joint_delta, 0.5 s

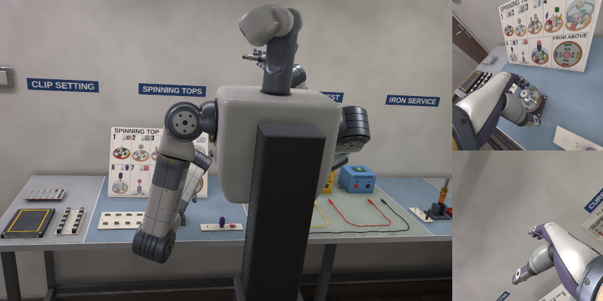R joints 51 16 -27 126 11 -66 119, 570 -31 1430, 50 86 11, 86 -51 8, 96, tips 15 -12 123, 21 106 124, 4 106 125, -13 107 122, -28 104 102. L joints -12 13 -20 133 -24 -90 69, 403 200 922, 19 -16 -97, -70 -72 -2, 79, tips 15 -1 125, 24 -94 126, 6 -97 126, -10 -40 66, -21 -39 60. Torso joints 809. Base. Camera -884 260 1594, 92 -14 -35, -13 -99 8

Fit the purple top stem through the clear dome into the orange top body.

R500499500500500500500500 L566421317428363364504459t500480499i500522499m500522499r500500499l500500500 B500500500
